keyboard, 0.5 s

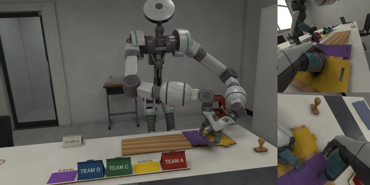R 369 510 997, -32 91 28, 51 41 -76, 59, tips 21 19 154, 30 100 155, 5 97 155. L 452 572 1121, -44 90 6, 66 28 70, 0, tips 44 -96 117, 41 -138 149, 7 -50 80. Base. Camera 564, -1 21 98, 100 6 0

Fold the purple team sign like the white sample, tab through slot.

R> a4 r26 w33 k11 e9 l6 x3 index 0 -1 0 L> index -1 2 1
